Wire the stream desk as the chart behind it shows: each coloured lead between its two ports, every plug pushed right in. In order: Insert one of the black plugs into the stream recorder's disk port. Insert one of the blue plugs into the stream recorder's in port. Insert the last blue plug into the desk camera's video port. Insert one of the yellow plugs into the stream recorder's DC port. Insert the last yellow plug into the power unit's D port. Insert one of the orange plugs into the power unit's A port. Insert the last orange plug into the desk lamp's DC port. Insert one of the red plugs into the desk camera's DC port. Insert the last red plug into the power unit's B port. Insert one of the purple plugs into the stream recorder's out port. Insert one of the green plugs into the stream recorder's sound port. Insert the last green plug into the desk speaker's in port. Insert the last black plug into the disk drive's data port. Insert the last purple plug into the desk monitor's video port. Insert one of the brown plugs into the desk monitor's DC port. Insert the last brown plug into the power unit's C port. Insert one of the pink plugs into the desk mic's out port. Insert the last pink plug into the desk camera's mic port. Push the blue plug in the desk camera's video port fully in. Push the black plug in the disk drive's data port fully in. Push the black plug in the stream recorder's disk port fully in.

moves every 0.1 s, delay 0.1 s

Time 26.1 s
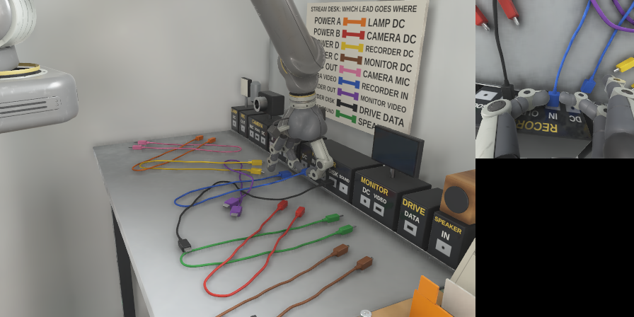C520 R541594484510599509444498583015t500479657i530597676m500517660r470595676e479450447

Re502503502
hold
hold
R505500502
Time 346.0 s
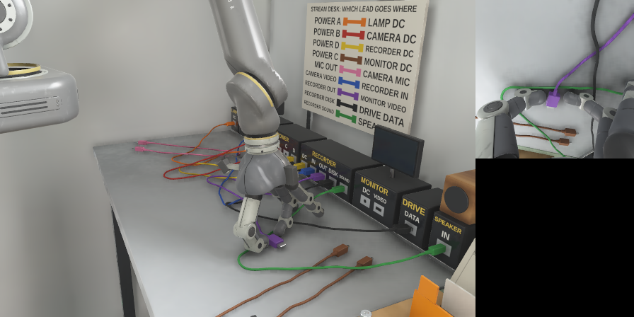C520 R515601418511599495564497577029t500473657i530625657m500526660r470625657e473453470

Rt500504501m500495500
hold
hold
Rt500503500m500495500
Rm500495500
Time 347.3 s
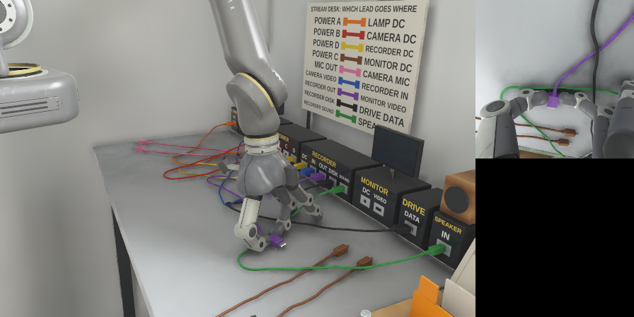C520 R515601418511599495564496577016t500478657i530619662m500517659r470616664e473453469

R499494499i500492506r500492505
R500490499i500492506r500492505
R501484500i500492505r500493504
R502479501500499500500i500492505r500493504
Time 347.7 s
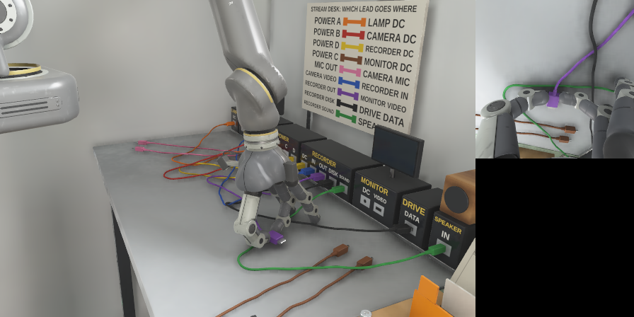C520 R515598418511599495564496577016t500478657i530612667m500517659r470607670e472451470

R509477500500493500500i500492505r500493503
R522478500500484500500i500492505r500494503
R534482501499476500500
R542486501499470500500r500496502
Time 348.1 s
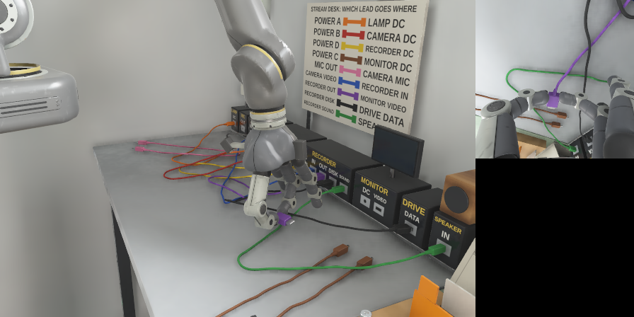C520 R520588418512599497554496584016t500478657i530603673m500517659r470599674e468446470

R545490502500466500500
R543494504500464499500
R538499508500464499500
R531505513500464499500
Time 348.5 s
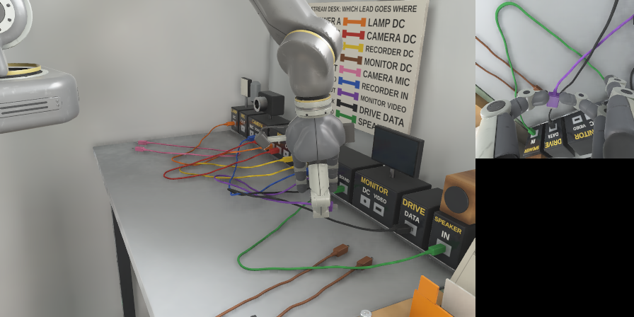C520 R539584420512599502505497600016t500478657i530599675m500517659r470596676e473449465

R526511515500466499500
R526514515500469498500
R523515513500478498500
R519514511500489499500
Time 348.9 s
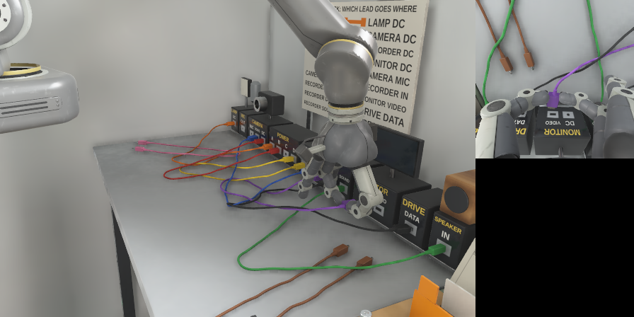C520 R553589427510599508450498586016t500478657i530599675m500517659r470595676e481459460

R513511507500496499500
R509507505t500510496m500483492r500499500
R507505505
hold
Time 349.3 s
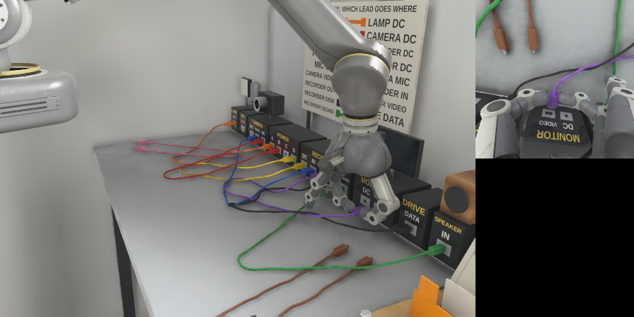C520 R558593428509599510442498581015t500478657i530599675m500517659r470598675e483464458

hold
hold
R502501503499505499500
R501501501
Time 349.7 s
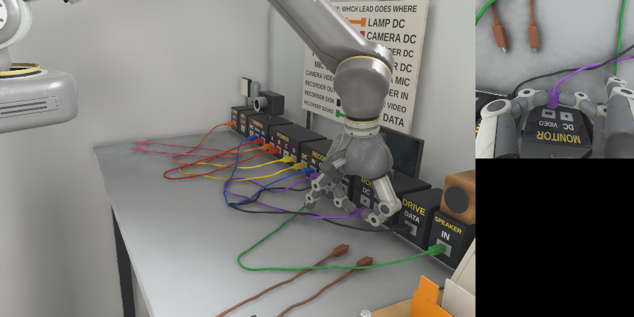C520 R558593428509599511441497580015t500478657i530599675m500517660r470598675e483463458

R500500498497505498500
R499500497496505498500
R500500499495504498500
R502500500494503498500m500484492
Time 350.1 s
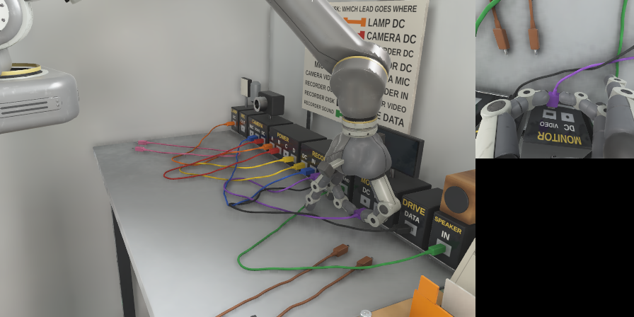C520 R558593428512599507443500582015t500478657i530599675m500517660r470595676e482463461

R504500503t500508497m500487494r500499501
R505500504
R504500503
R503500502
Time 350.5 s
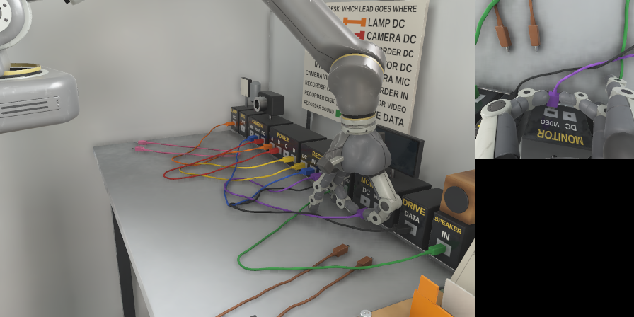C520 R560593429513599503445505583016t500478658i530599675m500517660r470595676e482464464

R502500502
hold
hold
R501500501
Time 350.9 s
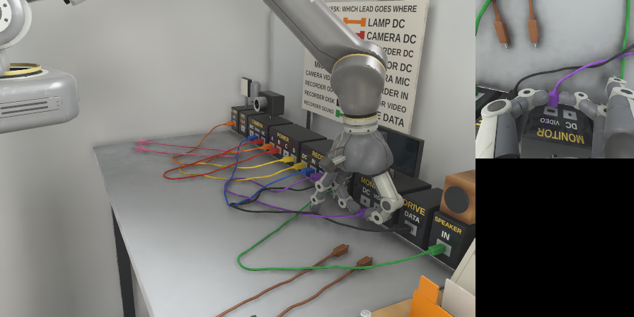C520 R560593429513599503445505583016t500478658i530599675m500517660r470594677e482465464

R503500502501501499500
R504500503
R504499503
R505499503
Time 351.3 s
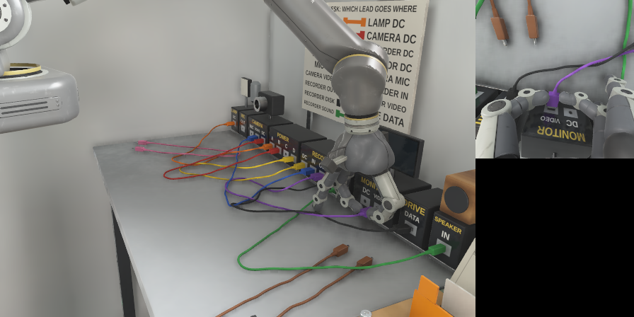C520 R562593430514599504446505584016t500478658i530599675m500517660r470594677e482465464

R505500503
R505500502
R505500502t500509496i500500499m500485493r500501499
Rt500510495m500483491
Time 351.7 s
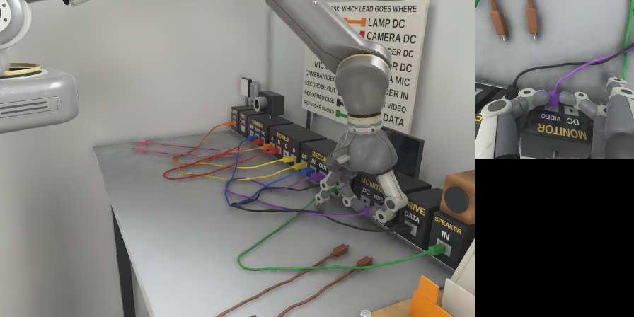C520 R563593431514599503446505584015t500479658i530599675m500517660r470594677e482466464

Rt500511494m500482490
R503499502i500496501
Ri500496502
Rt500512494m500480489
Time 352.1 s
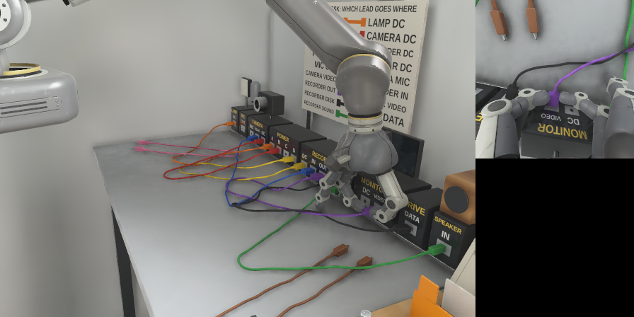C520 R563593431514599504446505584015t500479658i530596675m500517660r470594676e482466464

R504500503t500513493m500478487
R506500503
R507499504501500500500
R508499505501500501500
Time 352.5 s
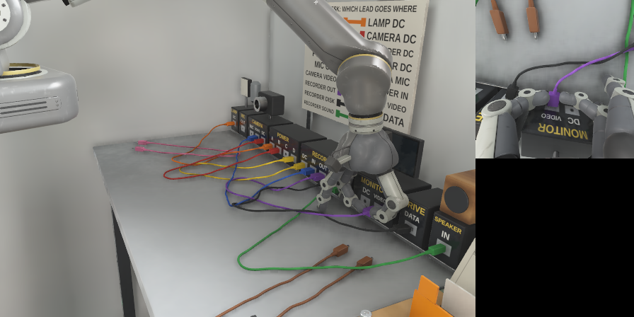C520 R563593431514599504446504584015t500479657i530595676m500517660r470594676e483467463

R509499505
R509500505
hold
hold
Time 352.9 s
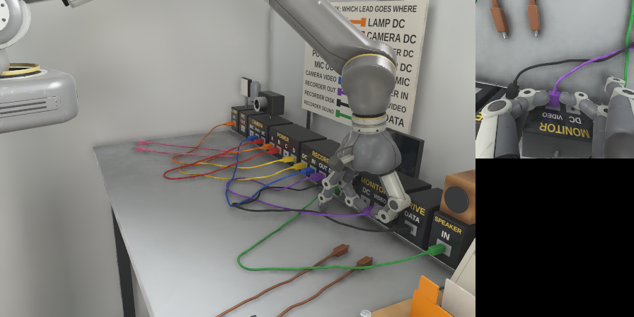C520 R564593431512599504445503584015t500479657i530595676m500517660r470595676e483468462

hold
R507499506500499500500
R507499506500498500500
R506500506500498500500
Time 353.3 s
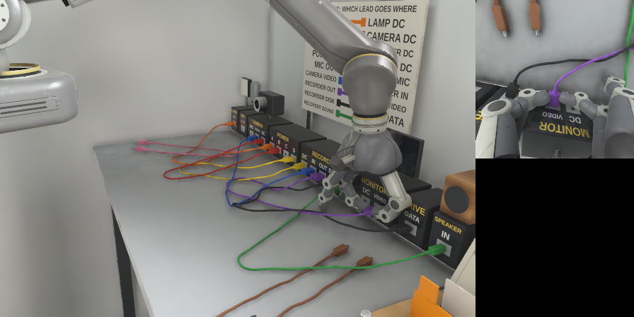C520 R564593431512599505444503583015t500479657i530595676m500517660r470595676e483468462

R506500506500498500500
R507500507500498500500
R508500507
R509500508
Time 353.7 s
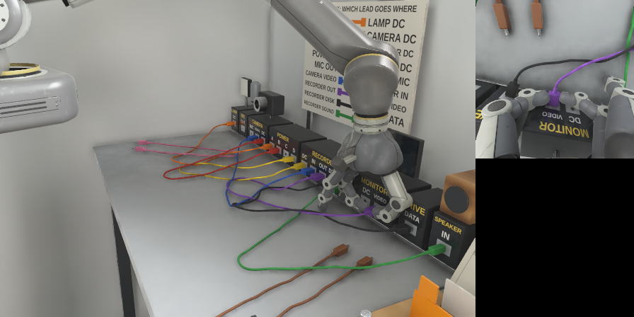C520 R564593431511599505442502582015t500479657i530595676m500517660r470595676e484468462

hold
R509499508
hold
R509500508
hold
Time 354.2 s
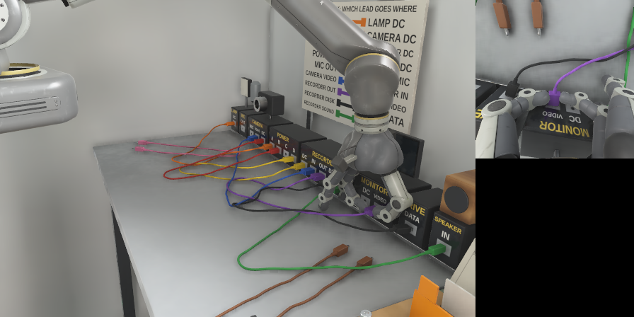C520 R565593431511599505442502582015t500479657i530595676m500517660r470594676e484468462

R508500507
R504500504t500512494m500479488
R501500501t500509496m500484492
R500500501t500503499m500494498
Rt500499500m500501500
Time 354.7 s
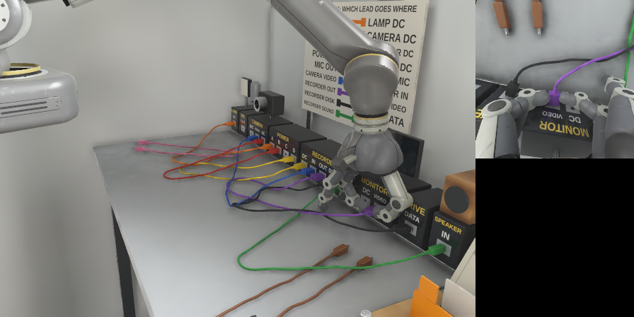C520 R564593431512599505442502582015t500479657i530595676m500517660r470594676e483468462

Rt500498500m500502500
Rt500497500m500503500
Rt500496500m500504500
Rt500495500i500515492m500506500r500512494
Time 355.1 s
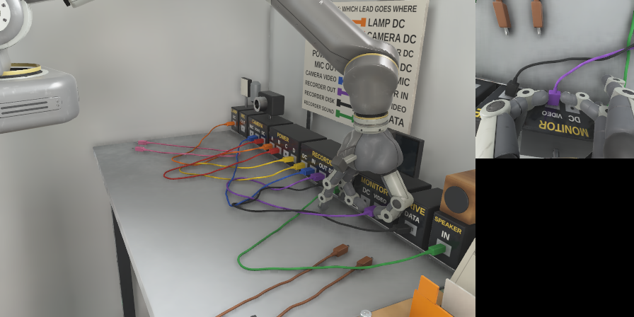C520 R565593431512599505442503581020t500476658i530595676m500520660r470594676e483468462

Rt500495501i500517491m500504500r500517491
Rt500495501i500521487r500529482
Ri500516489r500529481
R498499502501500501500i500513490r500534474
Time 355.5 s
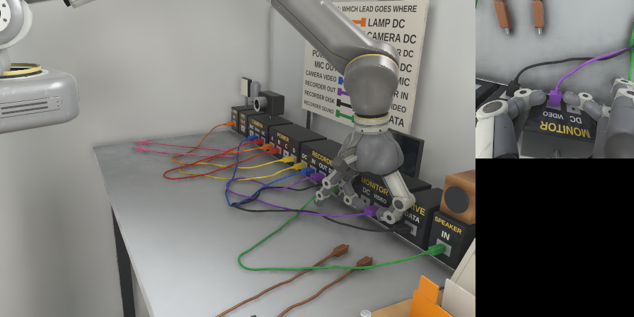C520 R565593430512599505442503582029t500472658i530611668m500524660r470599674e483468462

R495497503505502504500t500501500i500508493r500534472
R491495502510504507500t500501500i500504496r500535470
R488494501513505508500i500504497r500537467
R487492500515505508500i500506494r500539464
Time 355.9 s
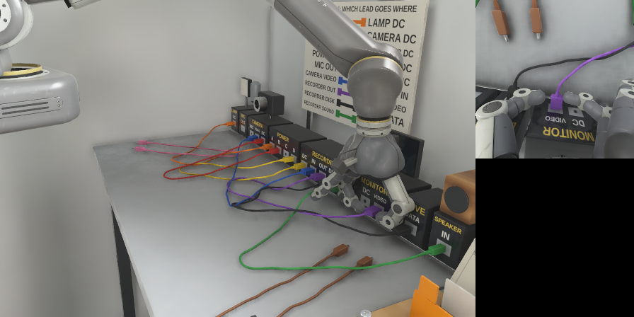C520 R563595429507599507448497586030t500472658i530620661m500525660r470603673e485469459

R486491500516503507500i500507493r500541461
R487491501515501506500t500504500i500504496m500495500r500536470
R491494505513499504500t500505500i500502499r500523481
Rm500495500r500520485
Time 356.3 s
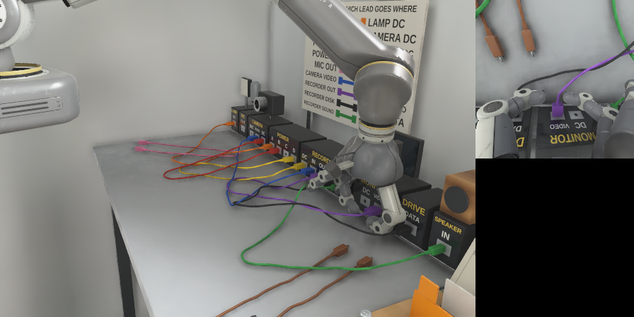C520 R559594427501598519456484588026t500473658i530624657m500523660r470617663e486468451

Rt500504500m500495500r500499501
Rt500503500i500499501m500495500
Rt500503500m500495500
Rt500504500m500495500
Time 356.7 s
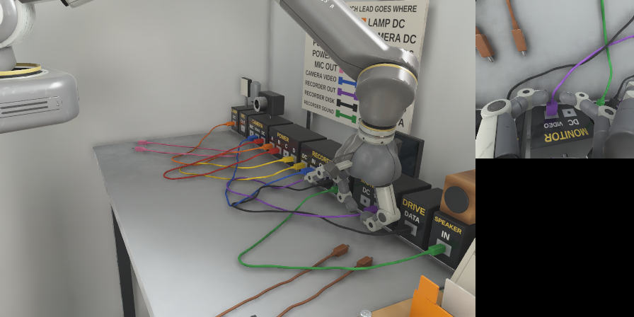C520 R558593429499597524454478586016t500478658i530625656m500517660r470625656e487468448

Rt500504500m500495500
Rt500504500m500495500
Rt500504500m500495500
Rt500505500m500495500
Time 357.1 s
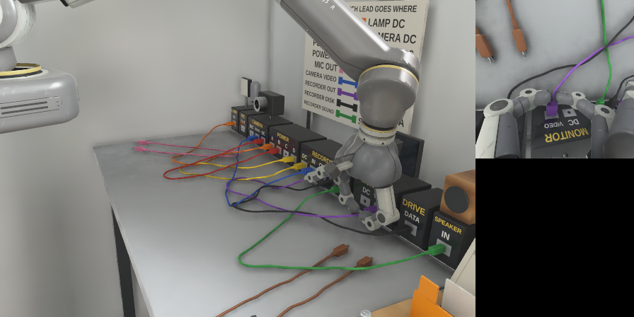C520 R558593429499597525454478586008t500481658i530625656m500512660r470625656e487468448

Rm500496500
Rt500505499m500496499
Rt500505499m500494499
Rt500505499
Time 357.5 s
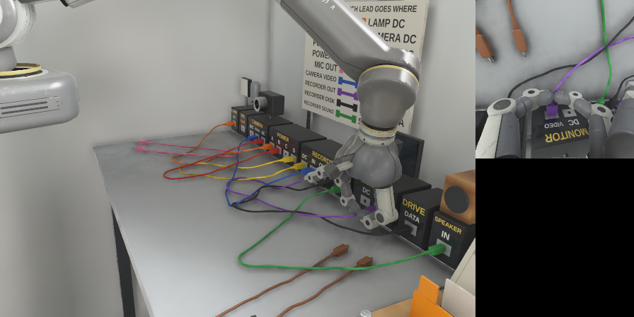C520 R558593429499597525454478586000t500486659i530625656m500508661r470625656e487468448

R501498501t500501499m500499499
R502497502t500506496i500497503m500491494r500497503
R503498503t500510493i500493506m500484489r500493506
R505499503t500514491i500493506m500479486r500493506
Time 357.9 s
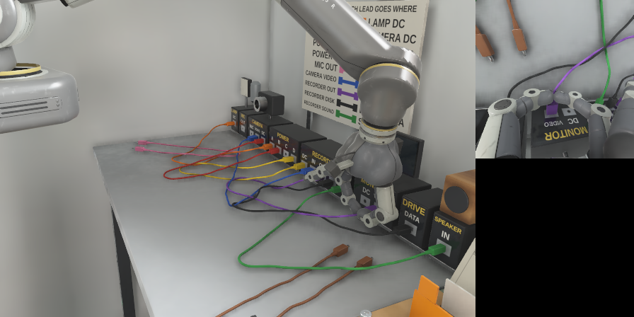C520 R558592429499597525454478586000t500487659i530623659m500507661r470623658e487468448

R507499503i500492506r500492506
R508499504t500513492i500492506r500492506
R508499505t500511493i500492506m500482489r500492506
R510499506t500509495i500492505m500486492r500492505
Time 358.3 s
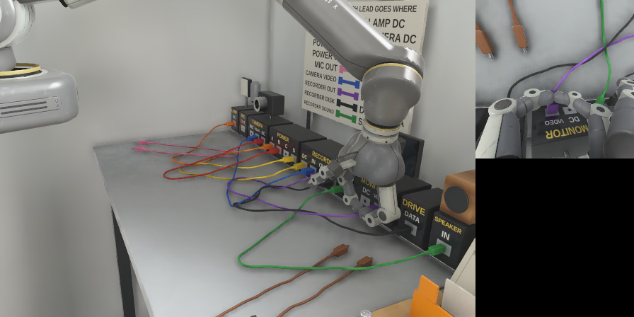C520 R559593430498597525454477586000t500487658i530613666m500507661r470613666e487470448

R511499506t500507496i500493505m500489494r500492505
R512498506t500504497i500497502m500493496r500495503
Ri500501499r500501499
Ri500504497r500505497
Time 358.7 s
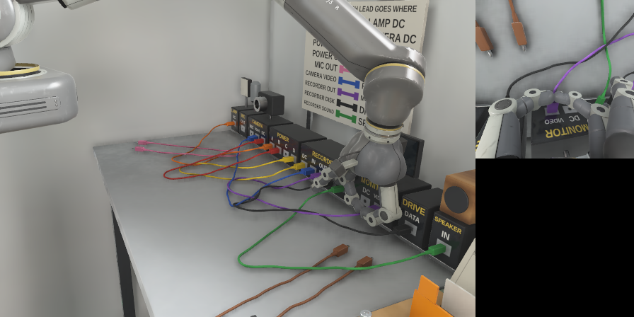C520 R561592430499597525454477586000t500487659i530608670m500508661r470607670e488470448

Rt500505497i500505496m500492496r500506496
Rm500491496
R507499504t500506497i500501499m500490495r500501499
R504499503
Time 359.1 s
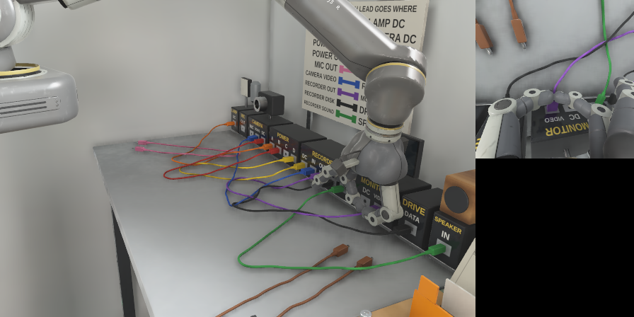C520 R561592430499597525455477586000t500487659i530612666m500508661r470612666e488470448

R501499501t500506496i500499501m500489494r500499501
R500499501t500502497i500503499m500495496r500503498
Rt500494498i500509494m500507498r500509494
Rt500489500i500512491m500514499r500512491
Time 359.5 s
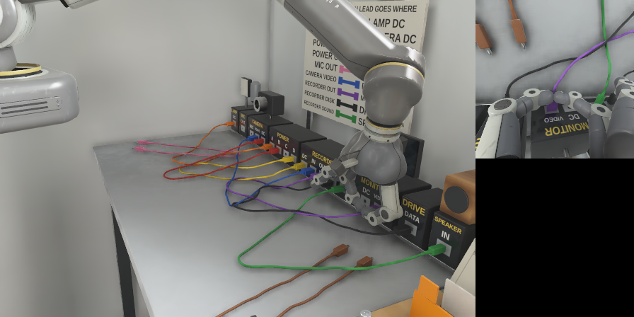C520 R560592430499597525454478586000t500485658i530616665m500508660r470615665e487469448

Rt500488501i500508493m500516500r500510492
Rt500489502i500505495
Rt500494500i500504496m500505501
Rt500498499
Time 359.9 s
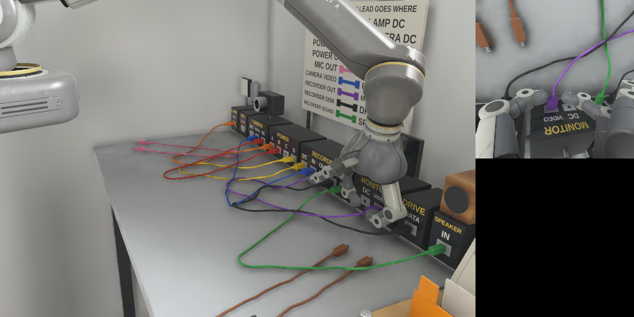C520 R561592431499597525454478586025t500475659i530621661m500523660r470624658e487469448

Rt500501499
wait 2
R499498499i500505496
R497494497
R491489493
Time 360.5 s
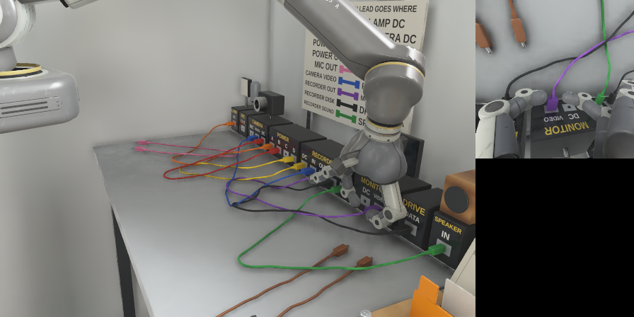C520 R560592430499597525454478586025t500475658i530623659m500523660r470624657e487468448

R485484489499500500500t500496500i500501499m500504500
R480482481493500500500t500495500m500505500e489477508
R477483474487499500500t500496500m500504500
R481487476485499500500t500492500m500507499
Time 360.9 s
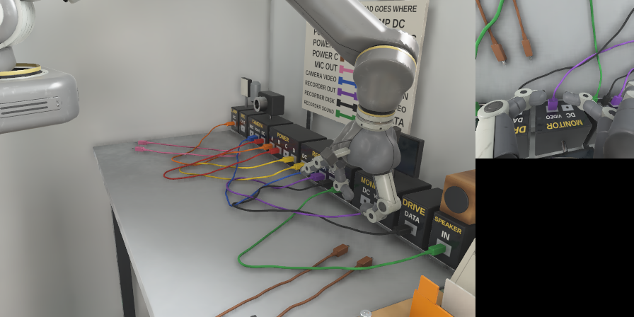C520 R555586425500598520454482587030t500472658i530625656m500526661r470625657e484461450

R489491482486499501500
R496496490491500501500m500505500
hold
Rt500499500
